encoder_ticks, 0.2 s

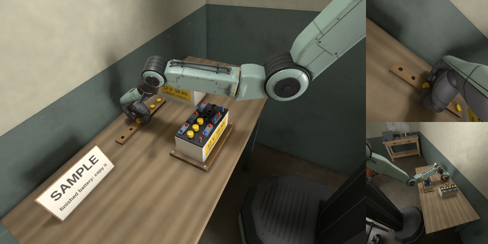R joints -20 25 73 -13 -63 22, 716 209 17, 0 0 -100, 100 1 0, 12, tips 22 34 128, 23 79 131, 8 52 89, -13 49 80. Torso joints 678. Base. Camera 239 571 539, 42 -58 -70, -85 -52 -9
1818,2327,2879,1897,1334,2301,12,22,34,128,23,79,131,8,52,89,-13,49,80,678,0,0,2048

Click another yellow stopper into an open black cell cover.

1818,2327,2879,1897,1334,2301,5,22,39,128,23,74,131,7,52,89,-13,49,79,678,0,0,2048
